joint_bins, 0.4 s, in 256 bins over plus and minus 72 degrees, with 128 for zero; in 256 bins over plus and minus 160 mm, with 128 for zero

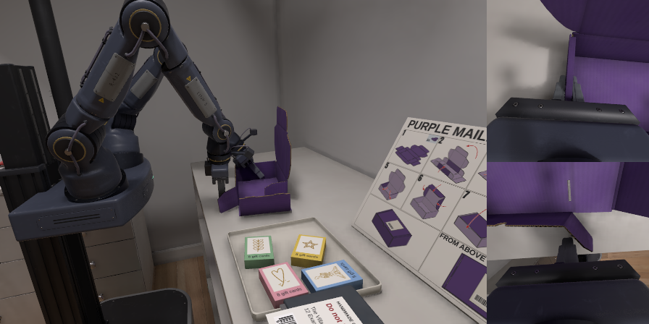R joints 3 40 7 115 -22 28 29, 408 -124 47, -2 24 -97, -12 -96 -24, 0. L joints -38 65 -36 103 -27 -11 43, 576 78 25, 57 -8 -81, -13 -99 0, 9. Torso joints 510. Base. Camera 355 -976 387, 14 95 -28, 98 -17 -8

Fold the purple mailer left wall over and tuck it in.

130 128 128 129 128 127 127 1 128 128 128 128 128 128 128 20 128 128 128 128
